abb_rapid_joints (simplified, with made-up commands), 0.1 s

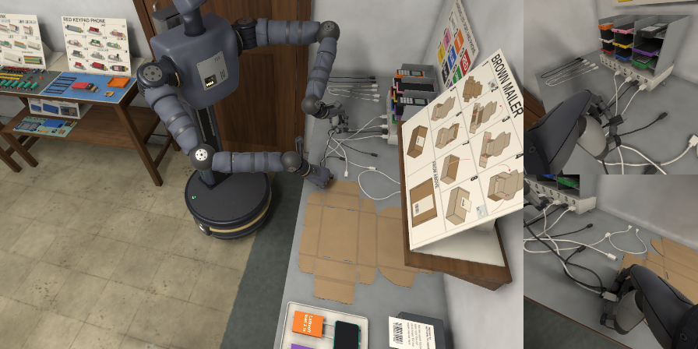R joints 59 9 -75 61 -112 43 -162, 603 96 776, -20 28 -94, 82 58 0, 12, tips 17 28 106, 17 66 107, 6 44 74, -10 40 66, -22 39 60. L joints 92 42 -119 106 -128 97 3, 546 315 858, 49 10 -87, 21 -98 0, 5, tips 20 -32 107, 19 -58 109, 6 -46 63, -11 -43 56, -22 -42 50. Torso joints 662. Base. Camera 1079 -580 1804, -50 40 -77, 68 73 -6
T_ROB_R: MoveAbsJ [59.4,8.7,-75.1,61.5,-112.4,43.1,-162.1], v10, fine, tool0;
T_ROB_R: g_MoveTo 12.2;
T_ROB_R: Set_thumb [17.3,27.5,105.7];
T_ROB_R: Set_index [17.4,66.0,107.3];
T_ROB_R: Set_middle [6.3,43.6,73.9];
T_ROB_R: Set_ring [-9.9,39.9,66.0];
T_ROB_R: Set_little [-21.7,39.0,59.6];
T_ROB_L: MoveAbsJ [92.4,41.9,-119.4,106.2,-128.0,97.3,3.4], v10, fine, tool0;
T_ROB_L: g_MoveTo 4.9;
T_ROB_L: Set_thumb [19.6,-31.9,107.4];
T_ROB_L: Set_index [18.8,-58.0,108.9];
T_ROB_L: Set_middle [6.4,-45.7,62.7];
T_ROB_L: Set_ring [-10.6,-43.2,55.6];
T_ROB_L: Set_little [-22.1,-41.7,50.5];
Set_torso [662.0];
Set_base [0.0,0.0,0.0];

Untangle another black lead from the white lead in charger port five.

T_ROB_R: MoveAbsJ [59.3,8.6,-75.2,61.3,-112.4,43.0,-162.1], v20, fine, tool0;
T_ROB_R: g_MoveTo 6.4;
T_ROB_R: Set_thumb [17.3,31.6,106.7];
T_ROB_R: Set_index [17.4,62.0,108.3];
T_ROB_R: Set_middle [6.0,43.8,73.3];
T_ROB_R: Set_ring [-10.0,39.9,66.1];
T_ROB_R: Set_little [-21.1,39.0,58.8];
T_ROB_L: MoveAbsJ [92.4,41.9,-119.4,106.1,-128.0,97.3,3.3], v10, fine, tool0;
T_ROB_L: g_MoveTo 0.0;
T_ROB_L: Set_thumb [19.5,-42.0,102.3];
T_ROB_L: Set_index [20.5,-47.0,102.8];
T_ROB_L: Set_middle [6.4,-45.7,62.8];
T_ROB_L: Set_ring [-10.8,-43.3,55.3];
T_ROB_L: Set_little [-21.5,-41.7,50.7];
Set_base [0.2,0.0,0.0];
